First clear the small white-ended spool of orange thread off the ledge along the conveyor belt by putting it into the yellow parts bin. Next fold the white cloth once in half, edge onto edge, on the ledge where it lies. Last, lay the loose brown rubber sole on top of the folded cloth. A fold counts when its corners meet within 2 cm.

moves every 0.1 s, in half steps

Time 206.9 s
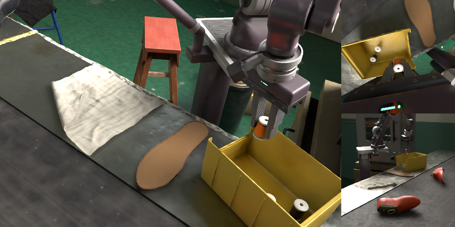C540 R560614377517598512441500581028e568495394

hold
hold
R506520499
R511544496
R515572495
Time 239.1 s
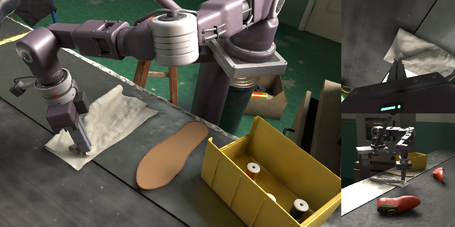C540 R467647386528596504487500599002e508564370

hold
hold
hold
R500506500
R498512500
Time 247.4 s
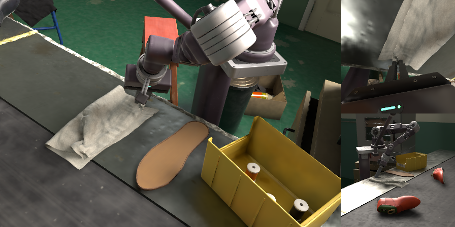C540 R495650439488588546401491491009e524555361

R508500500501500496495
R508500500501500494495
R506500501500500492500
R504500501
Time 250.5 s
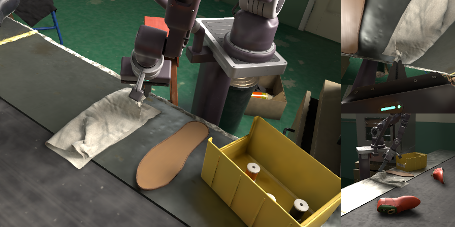C540 R497638431498585552400500496002e518524377

R514530499496494499500
hold
R502506500498498500500
hold
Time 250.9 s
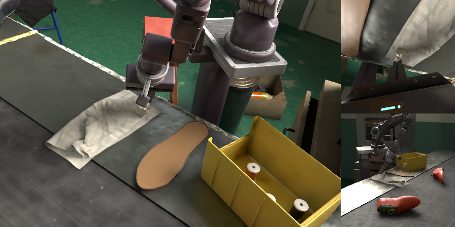C540 R499642431497586550400500493002e520530372

hold
hold
R504514501500500498500
R508526500499498496500
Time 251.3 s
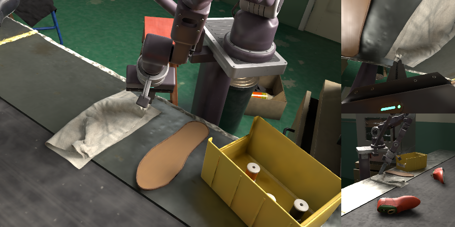C540 R499643431497587550400500493002e520531372

R508532500499498494500
R506528501497498494500
R504522501
R502516502500498498510
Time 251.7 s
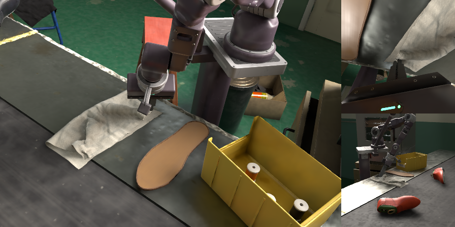C540 R501649431499587549400504491002e518537370

R502510500501500494500
R500504500500500490518
R502500500500500492500
R508500500500500498526
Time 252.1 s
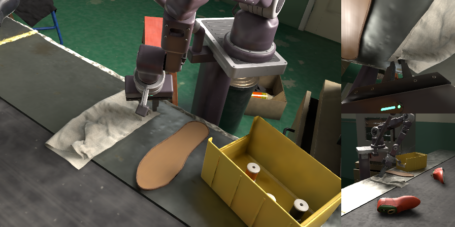C540 R501650431503587549401508491028e514536373

R512502500498500502500
R513502502499500506507
R510502500499500506500
R511502502
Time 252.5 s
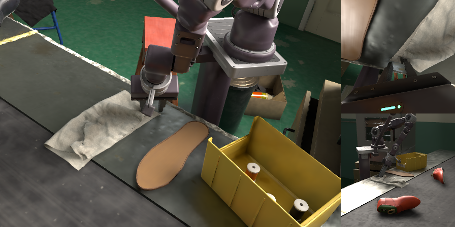C540 R503650431500587548401505491036e519538369

R509500502501500504500
R508500500
R506500501
hold
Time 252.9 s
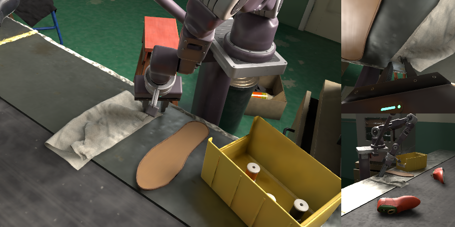C540 R505650431498587549400503491035e522540366

hold
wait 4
R498496500500500500477
R498490498
R494492499498500502500
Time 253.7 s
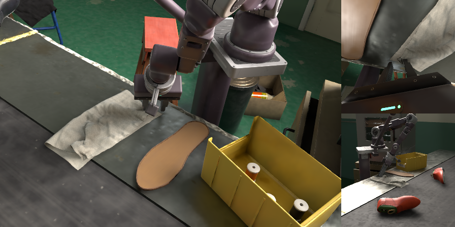C540 R505649431498587549400503491035e522539367

R489496498
R486500499
R486504499
R490508500
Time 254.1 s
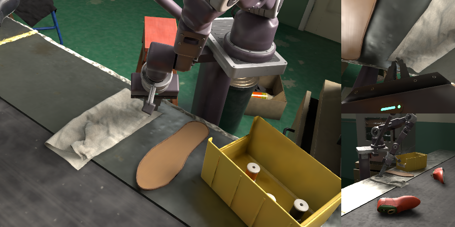C540 R502649431498588548400502491012e521538368

R496510501502500500505
hold
R500502498500500500500
hold
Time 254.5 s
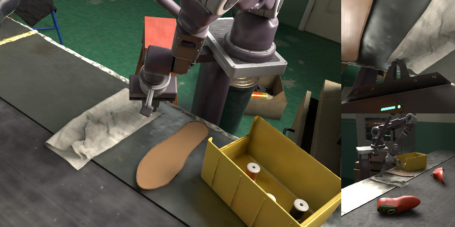C540 R502650431498587549400502491012e520539368

hold
hold
R502502500500500500506
R504502501
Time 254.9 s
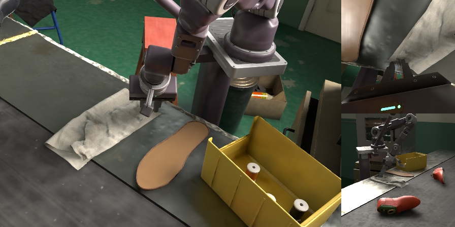C540 R502650431498587549400502491023e520539368

R506500501500500500506
R506500501
R506500501500500500503
R506500501
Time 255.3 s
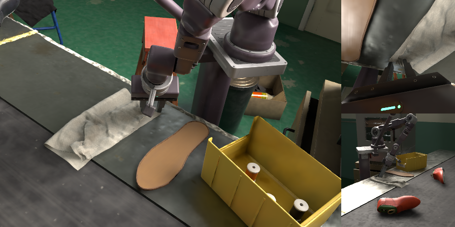C540 R503650431498587549400502491033e521540367

R508500500500500498500
R506500501
R504500501500500498500
R502494502
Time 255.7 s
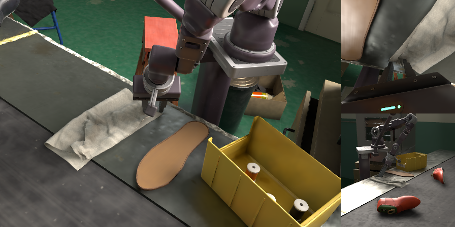C540 R504650431498587548400503491032e522540367

R502488502
R500488500
hold
hold
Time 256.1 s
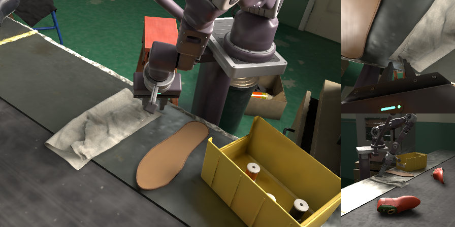C540 R504648431499588548400503491032e522537368

hold
hold
R493492503498510502500
R485482509497522505500
R480482512495538505500
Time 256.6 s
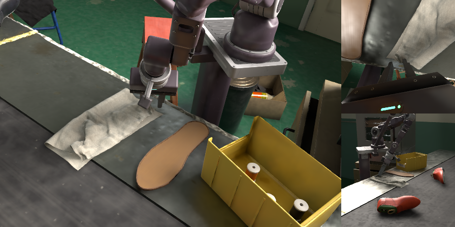C540 R502646432501588547400501501032e518534371

R476488515493546505500
R478494512493542505500
R480498514497534505500e454484556
R488500510498528502500e474504523
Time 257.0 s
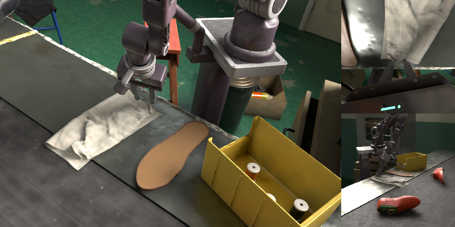C540 R498645435511590542404498528032e505526386

R491502508496526501500e486516503
R491504506494530501500e488526492
R485506507492540501500e484536493
R485512505492540501500e482542491
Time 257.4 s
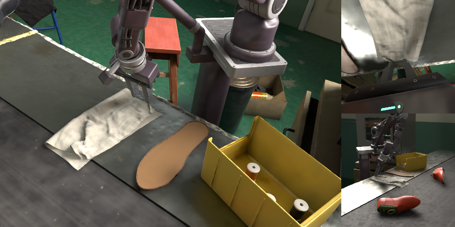C540 R496645437519592535413499550032e502531387

R486518501492530501500e482544491
R492522501496516501500e486540490
R496524501e491532494
R501520504e493524495
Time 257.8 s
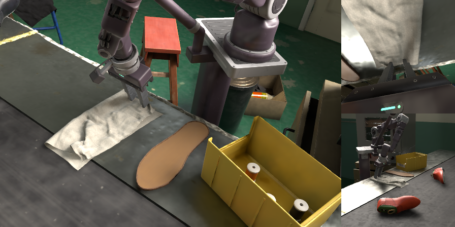C540 R494650437522593531419500558032e499538385

R502510512e494516499
R504502522500498500497e496512499
R505502528500496500500e494516499
R508502529500494500500e494518499
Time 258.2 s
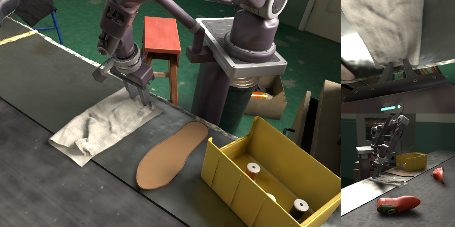C540 R495650441521593531418500557032e498541385

R508502531500496500496e493520497
R508500529500496500509e493522497
R505500526500496500500e495520497
R503502518
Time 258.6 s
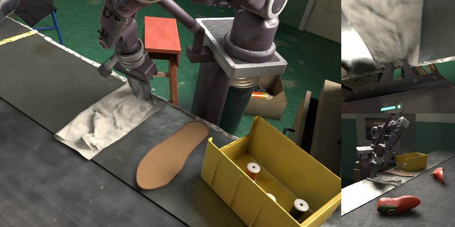C540 R496650446520593531416500554028e497545384

hold
hold
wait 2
R500482498e514496487
R498462490500504500509e526494475
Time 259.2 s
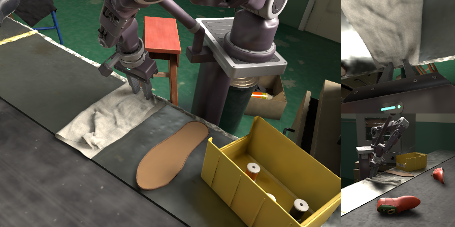C540 R496649447520593531416500554031e497545384

R487454466500516500500e541500458
R478460439498528502500e544506455
R468474415499538504500
R462486397497546505500
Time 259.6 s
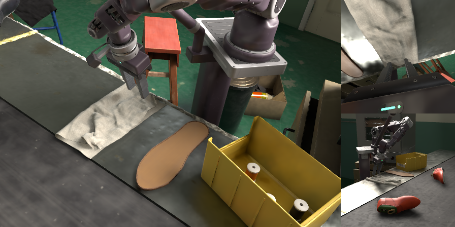C540 R493642439523593528423499564040e505546376

R459492390497550505500
R458492388495552505500
R456492386495552505500
R456494386495552505500
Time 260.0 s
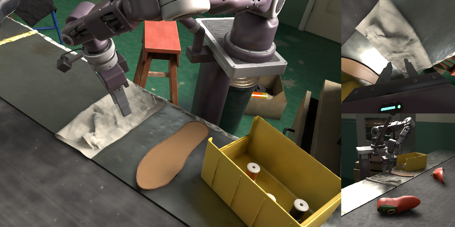C540 R484640414527595516453499588040e509547372

R456494388495550505500
R458494396495548505500
R468494418497538505500
R479496445496526503500
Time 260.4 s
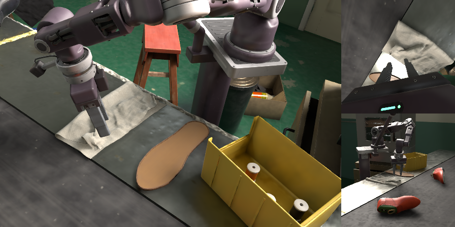C540 R476639396528596507479499598040e509548372

R489498472
hold
hold
hold
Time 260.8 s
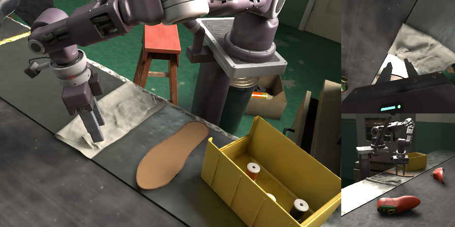C540 R474638391528596503487500599040e509548372

hold
R498504498501508506497
R495510497500516510500
R493514495501524516500
R491518494502530520500
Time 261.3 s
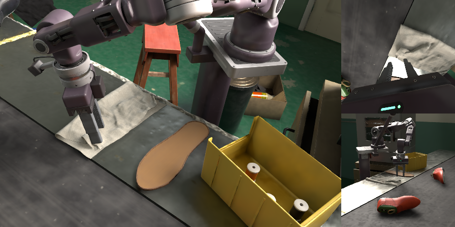C540 R474640391522598501496499600037e510548371

R490520492502532522500e527506481
R491520494500532520500e527508481
R493522495501526516500
R495522497500518512500
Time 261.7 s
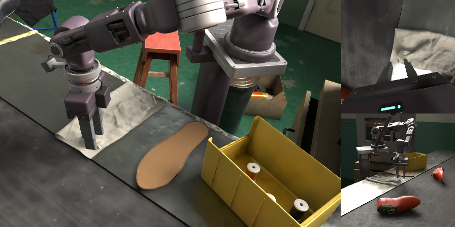C540 R472644390509600499518499598037e515549367

R497526496501510508500
R500526498
R500526500
R500520500502500500494
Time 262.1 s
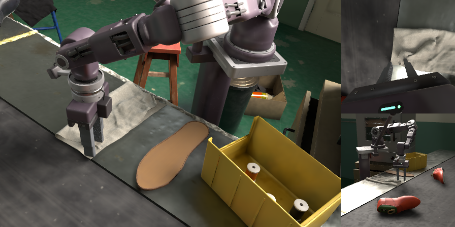C540 R471649389505600500522499598037e516552366

R500512500
R500506500500500500486
R501502504
R501500508500500500493
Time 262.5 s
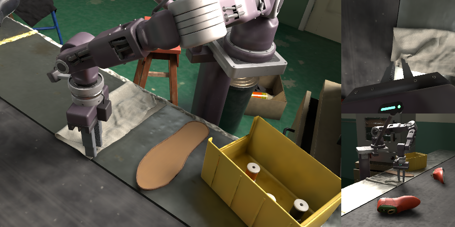C540 R471651389505600500522499598023e515553366

R501498508
R501498508502500500493
R501500508
R502502510502500500495
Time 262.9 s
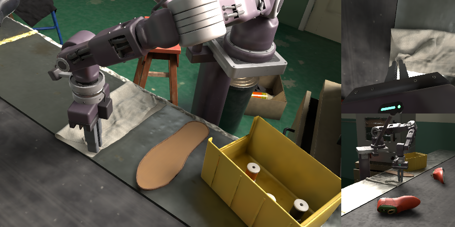C540 R472651391505600501522498598009e515553366

R502500510498500500495
R501500508496500501500
R501500508496500501500
R501500508
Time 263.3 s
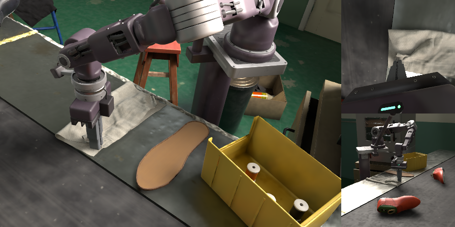C540 R472651393505600499522500598003e514552367

R501500506
hold
hold
R499486506500494498500
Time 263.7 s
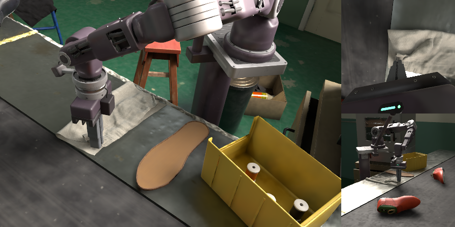C540 R472651393505600499522500598003e514552368

R496472511500488498500
R493458516499482496500
R491452518499480496500
R493456516499482496500e496478509
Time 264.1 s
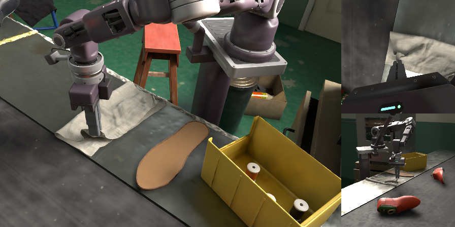C540 R471643396507600499512500599003e512546370

R494468511502486498500e497486507
R497484507502492498500e498494502
hold
hold
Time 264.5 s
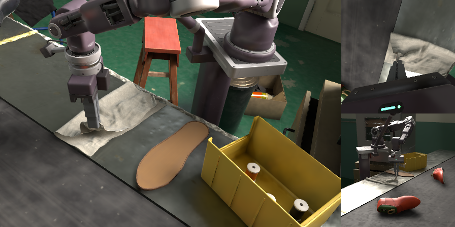C540 R470639398509600500505500600003e512545371

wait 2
R493486507500494498500
R485474517499486496500
R477462527499480494500
R472456534501478494500
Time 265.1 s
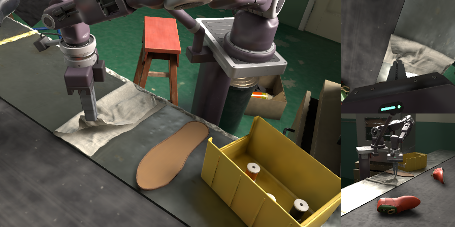C540 R469636400510599500499500600003e509542374

R467462539501476496500
R463472540501474496500
R461486542500474498500
R461494542500478500500
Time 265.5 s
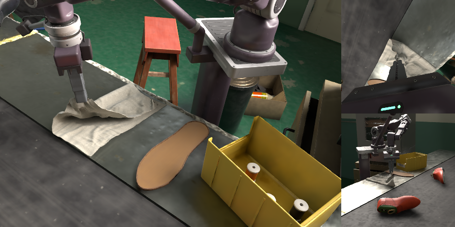C540 R461628409514599502480500598003e502540381

R466498537500482500500e472512524
R474500525500486500500
R487502515
R495500505
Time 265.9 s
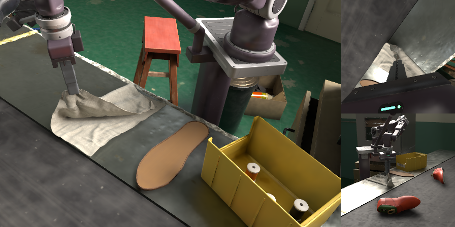C540 R456628414514599504471501596003e498542385

hold
hold
hold
R512502486500502502500
R523504471500506502500
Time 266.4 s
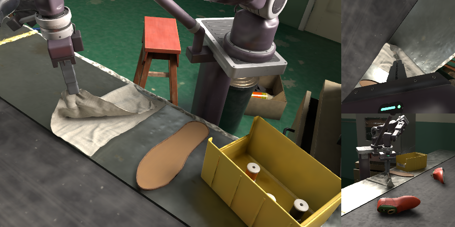C540 R456628414513599504471500596003e498542384

R533506457500508502500
R536510453500510502500
R535516451498510502500
R532522453498510502500
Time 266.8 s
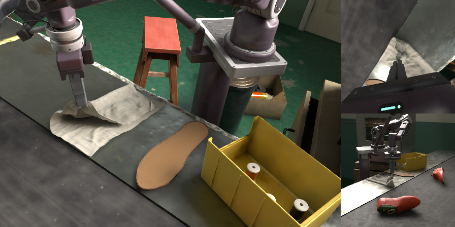C540 R463630405511599503477500597003e506540377

R528528456499508504500e531514468
R525534459499508504500
R518536464499508504500
R512538469499508504500
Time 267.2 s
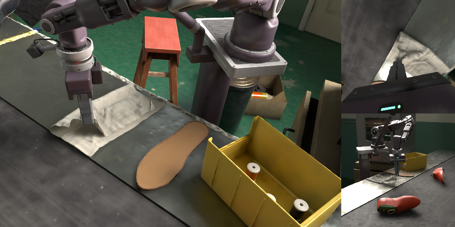C540 R467636397509600502482500598003e511543372

R509540474499506504500
R506538478499504504500
R503534483499504504500
R501528486
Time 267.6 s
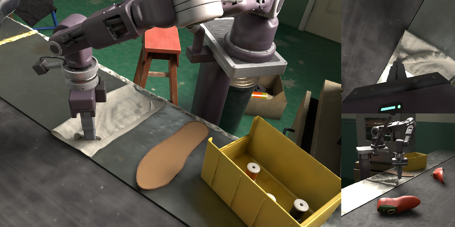C540 R469644392506600501487500599003e513548369

R500518492
hold
hold
hold
hold
